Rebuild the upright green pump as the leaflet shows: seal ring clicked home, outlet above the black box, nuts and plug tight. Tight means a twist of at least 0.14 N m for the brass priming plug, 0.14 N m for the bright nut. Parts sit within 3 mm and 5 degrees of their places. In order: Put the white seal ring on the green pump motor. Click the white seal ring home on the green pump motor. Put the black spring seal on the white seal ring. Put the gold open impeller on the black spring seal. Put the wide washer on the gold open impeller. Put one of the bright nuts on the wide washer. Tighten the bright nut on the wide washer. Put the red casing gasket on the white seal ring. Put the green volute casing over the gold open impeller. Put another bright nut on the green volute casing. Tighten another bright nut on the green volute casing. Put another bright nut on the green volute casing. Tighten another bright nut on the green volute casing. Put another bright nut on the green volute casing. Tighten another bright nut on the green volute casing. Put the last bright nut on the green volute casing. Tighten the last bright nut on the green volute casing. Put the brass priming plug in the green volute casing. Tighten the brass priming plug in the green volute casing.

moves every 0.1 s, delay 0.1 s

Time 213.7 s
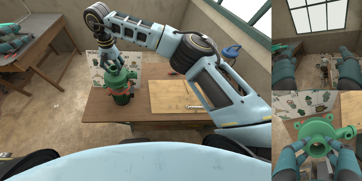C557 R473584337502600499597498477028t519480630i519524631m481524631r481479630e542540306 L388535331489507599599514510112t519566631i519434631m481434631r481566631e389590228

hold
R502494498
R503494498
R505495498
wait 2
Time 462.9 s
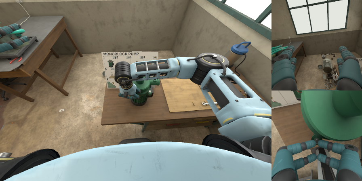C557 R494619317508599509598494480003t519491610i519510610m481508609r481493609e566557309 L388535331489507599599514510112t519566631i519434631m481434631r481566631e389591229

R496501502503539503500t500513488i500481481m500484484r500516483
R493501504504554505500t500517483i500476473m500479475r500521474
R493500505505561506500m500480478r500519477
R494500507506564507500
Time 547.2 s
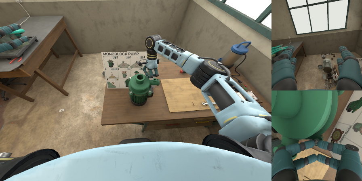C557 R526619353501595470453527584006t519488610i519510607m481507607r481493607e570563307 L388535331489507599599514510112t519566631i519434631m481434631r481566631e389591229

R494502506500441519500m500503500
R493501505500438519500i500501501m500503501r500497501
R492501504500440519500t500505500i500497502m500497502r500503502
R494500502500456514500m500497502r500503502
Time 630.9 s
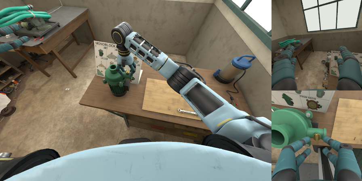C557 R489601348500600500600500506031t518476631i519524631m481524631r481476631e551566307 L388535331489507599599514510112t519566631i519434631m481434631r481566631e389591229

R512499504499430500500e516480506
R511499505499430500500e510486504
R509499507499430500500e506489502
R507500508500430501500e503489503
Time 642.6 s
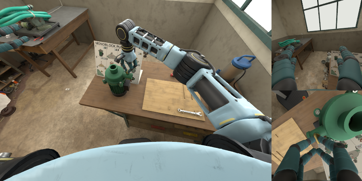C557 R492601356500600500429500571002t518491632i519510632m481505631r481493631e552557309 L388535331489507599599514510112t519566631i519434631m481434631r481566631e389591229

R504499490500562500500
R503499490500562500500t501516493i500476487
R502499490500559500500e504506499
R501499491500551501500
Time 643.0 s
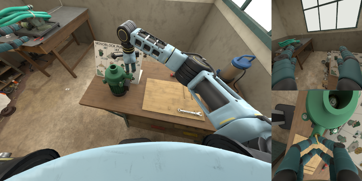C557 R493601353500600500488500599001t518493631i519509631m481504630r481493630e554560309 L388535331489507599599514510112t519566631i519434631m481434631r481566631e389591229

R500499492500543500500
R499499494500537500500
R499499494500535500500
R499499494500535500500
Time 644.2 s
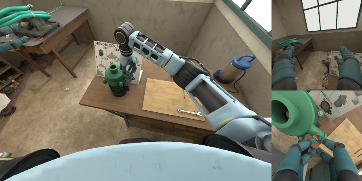C557 R491601348500600500589500546003t516492632i519511632m481504630r481493630e554564307 L388535331489507599599514510112t519566631i519434631m481434631r481566631e389591229

Ri498474486
Ri498474486
Ri498474486
R503500498500496500500t504523487i498465477m500471480r500529481
R505500499500484500500t505533476i498454459m500460462r500541464
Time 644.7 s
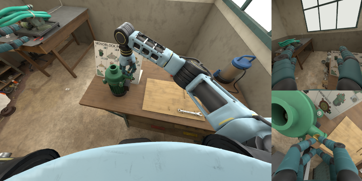C557 R491601348500600500590500543003t515492632i519511632m481504630r481493630e554564307 L388535331489507599599514510112t519566631i519434631m481434631r481566631e389591228

R506500500500471500500t505535473i498452453m500457456r500543458
R507499502500462500500i498452453
R507499502500463500500t502523486i498465476m500470477r500530478
R505499502500474500500t499504499i500494498m500494498r500506498
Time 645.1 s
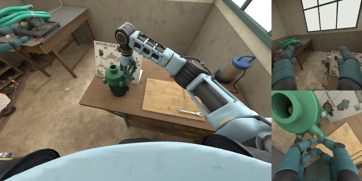C557 R492601349500600500573500568000t517493631i519510631m481503630r481494630e555563308 L388535331489507599599514510112t519566631i519434631m481434631r481566631e389591229

Rt499497500i500502500m500502500r500498500
Rt499495500i500504500m500504500r500496500
Rt500492500i500508500m500509500r500493500
Rt501485500i500516499m500516500r500487500
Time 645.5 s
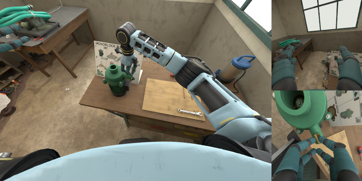C557 R493601350500600500561500579006t516490631i519512632m481506631r481491631e555563308 L388535331489507599599514510112t519566631i519434631m481434631r481566631e389591229

R501497499t502488500i500510499m500515500r500488500
R501492499t502493500r500491500
R501486499t501499500m500505500
R501481498e498487503
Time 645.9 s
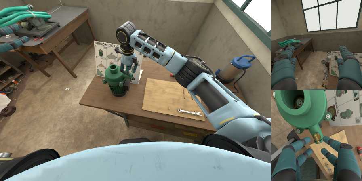C557 R493600350500600500561500580031t518476631i519524631m481522631r481479631e555562308 L388535331489507599599514510112t519566631i519434631m481434631r481566631e389591229

R502479498i500499500e499482504
R502481498e501483503
R502485499e500486502
R501491499
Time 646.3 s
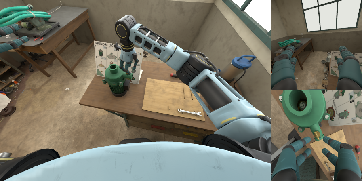C557 R493594350500600500561500580029t518477631i519523631m481523631r481477631e555557309 L388535331489507599599514510112t519566631i519434631m481434631r481566631e389591229

R501495499
hold
hold
hold
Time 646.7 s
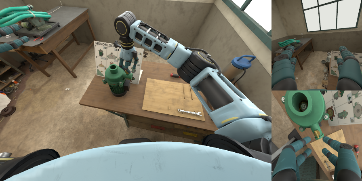C557 R493593350500600500561500580029t518477631i519523631m481523631r481477631e555556309 L388535331489507599599514510112t519566631i519434631m481434631r481566631e389591229

R508485489503500502500t500490500i500510500m500510500r500490500e516492502
R515473478506500504500t500480500i500520500m500520500r500480500e535484502
R525471462510500506500m500519500r500481500e556485499
R534478448512500508500e568493493
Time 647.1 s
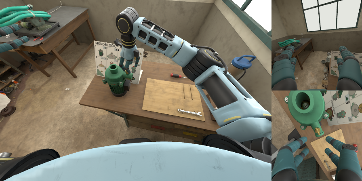C557 R495588346498600504561498579054t518464632i519534631m481534631r481466631e560554309 L388535331489507599599514510112t519566631i519434631m481434631r481566631e389591229

R538487441513500509500
R538493441513500509500
R534496447511500508500
R528497454509500507500
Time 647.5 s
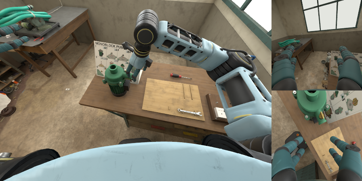C557 R506583328487597522561491578069t518457631i519542631m481543631r481457631e585554305 L388535331489507599599514510112t519566631i519434631m481434631r481566631e389591229

R522498464507500505500
R517499473505500503500
R511499482503500502500
hold
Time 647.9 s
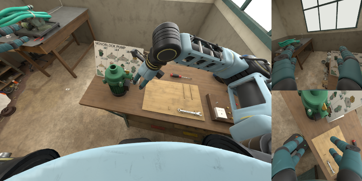C557 R511582319483594529562488578069t518457631i519542631m481543631r481457631e592555301 L388535331489507599599514510112t519566631i519434631m481434631r481566631e389591229

hold
hold
hold
hold
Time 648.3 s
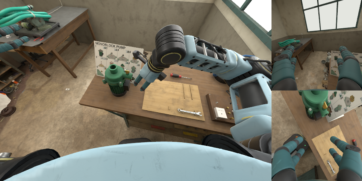C557 R512582318482594529562488578069t518457631i519542631m481543631r481457631e594555300 L388535331489507599599514510112t519566631i519434631m481434631r481566631e389591229

hold
hold
hold
hold
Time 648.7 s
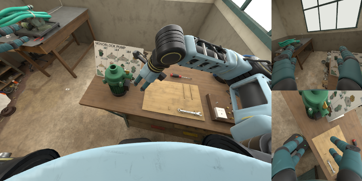C557 R512582318482594529562488578069t518457631i519542631m481543631r481457631e594555300 L388535331489507599599514510112t519566631i519434631m481434631r481566631e389591229

hold
hold
hold
hold
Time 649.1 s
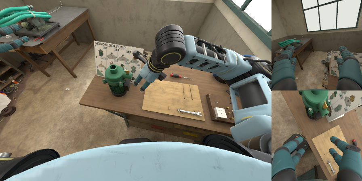C557 R512582318482594529562488578069t518457631i519542631m481543631r481457631e594555300 L388535331489507599599514510112t519566631i519434631m481434631r481566631e389591229

done
